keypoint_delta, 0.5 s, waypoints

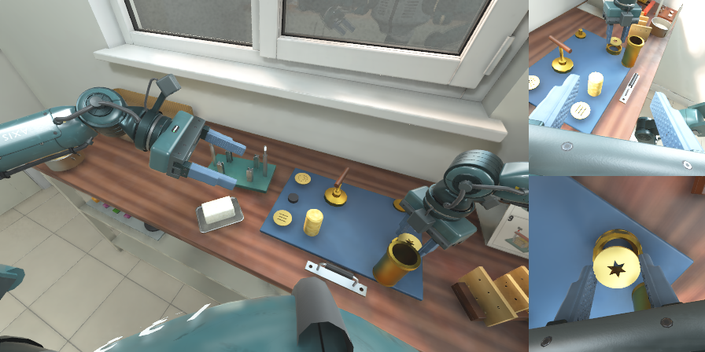R 328 453 251, 0 100 0, 34 0 -94, 47. L -54 261 292, 90 42 -10, -11 0 -99, 78. Base. Camera 514, 0 70 71, 100 0 0

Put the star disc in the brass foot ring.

R500513498504499494498499510 L500500500500500500500500500 B500500500
